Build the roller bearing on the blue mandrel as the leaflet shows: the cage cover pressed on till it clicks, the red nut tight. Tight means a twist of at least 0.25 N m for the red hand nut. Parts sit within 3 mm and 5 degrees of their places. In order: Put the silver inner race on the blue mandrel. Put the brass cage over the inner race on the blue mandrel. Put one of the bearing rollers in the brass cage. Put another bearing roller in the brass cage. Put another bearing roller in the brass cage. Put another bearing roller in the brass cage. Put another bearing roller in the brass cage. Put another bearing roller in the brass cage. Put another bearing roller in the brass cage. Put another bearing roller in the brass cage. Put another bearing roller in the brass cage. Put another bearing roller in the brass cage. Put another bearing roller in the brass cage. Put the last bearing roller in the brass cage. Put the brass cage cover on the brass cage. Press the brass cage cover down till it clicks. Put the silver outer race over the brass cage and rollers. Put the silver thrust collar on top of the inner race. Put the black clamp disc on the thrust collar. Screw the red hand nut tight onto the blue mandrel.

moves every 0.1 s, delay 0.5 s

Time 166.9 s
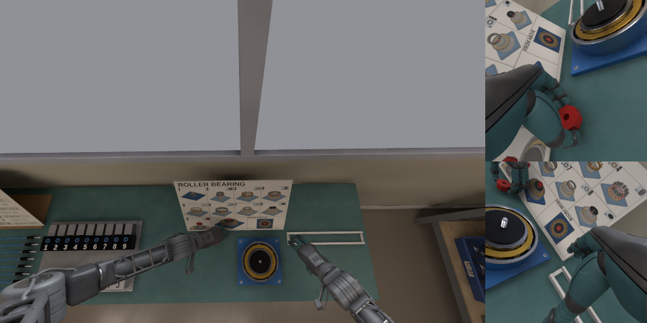C569 R559724243500600500448500585096t515486622i521608623m504608624r488609621e612619165 L476746258500600500409500459039t515481624i521426625m504427625r487426622e396633224 E500569

Lt501488498i500506498m500502499r500503500
L500498500t502478495i500509497m500503498
L500494499500499500500t502477494i500511497m500505498
L501483499500493500500i500514497m500507498r500502500
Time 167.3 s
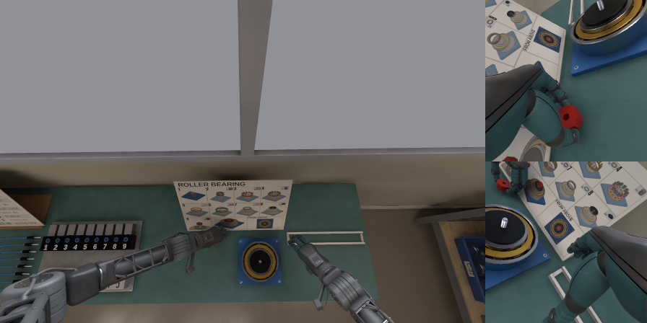C569 R559724243500600500448500585096t515486622i521608623m504608624r488609621e612619165 L476746258500600500409500459034t515480624i521431626m504431626r487433622e396633224 E500569

L502471498500486500500t502480495e489498465
L506454496500480500500i499515496e488497451
L513444494500477500500e495498444
L532456485500475500500e521511437
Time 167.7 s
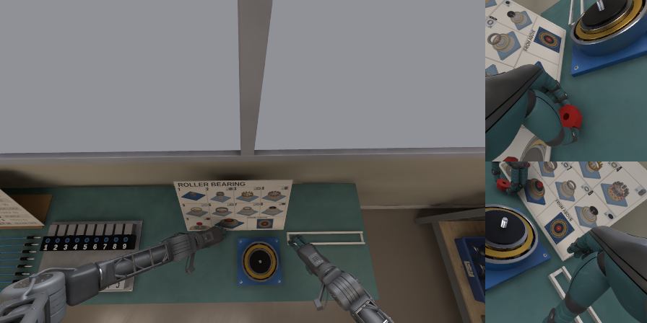C569 R559724243500600500448500585096t515486622i521608623m504608624r488609621e612619165 L476745258500600500409500458031t515477624i521430625m504431625r487436622e395633224 E500569

L551477477501475500500
L565493471501477500500
L567498470500481500500
L566500470500488500500e569511463
